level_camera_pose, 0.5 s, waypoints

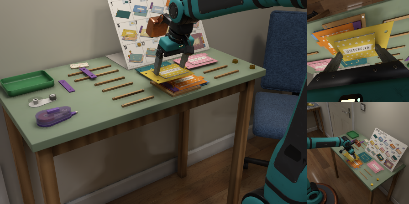R 54 466 1150, -19 95 26, -82 -1 -57, 99. Camera 1340, 0 46 89, 100 0 0
R513617537481595526418499443099

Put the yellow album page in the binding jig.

R526620547482595526418500443088
